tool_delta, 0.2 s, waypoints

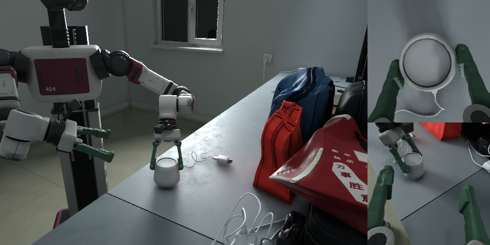R -209 339 695, 85 42 33, 30 14 -94, 100. L -54 477 819, 0 86 -51, -100 0 1, 79. Camera 1291, 0 36 93, 100 -1 0

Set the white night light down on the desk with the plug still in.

R500500500500500500500 L496500506501500500491
